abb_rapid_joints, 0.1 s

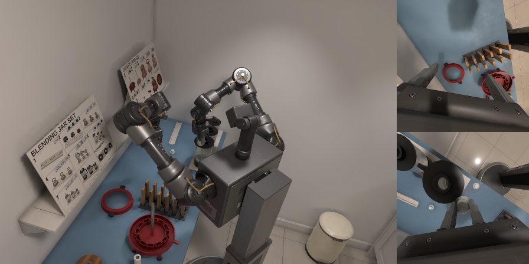R joints 126 12 -115 117 -69 28 110, 437 -142 261, -3 -16 -99, -98 19 0, 28. L joints 135 20 -117 108 -67 37 -98, 480 161 342, -1 0 -100, -100 5 1, 110. Torso joints 784. Base. Camera -522 870 1364, 56 -57 -60, -65 -75 10
T_ROB_R: MoveAbsJ [126.3,12.4,-115.3,116.9,-69.2,28.1,109.7], vmax, fine, tool0;
T_ROB_R: g_MoveTo 28.3;
T_ROB_L: MoveAbsJ [134.5,20.1,-117.1,108.0,-67.5,36.7,-97.7], vmax, fine, tool0;
T_ROB_L: g_MoveTo 110.0;
Set_torso [784.4];
Set_base [0.0,0.0,0.0];

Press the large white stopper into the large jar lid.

T_ROB_R: MoveAbsJ [130.8,16.8,-120.0,114.2,-69.9,31.2,100.5], vmax, fine, tool0;
T_ROB_R: g_MoveTo 0.0;
T_ROB_L: MoveAbsJ [134.6,20.0,-117.1,107.8,-67.6,36.8,-97.9], vmax, fine, tool0;
Set_torso [783.5];
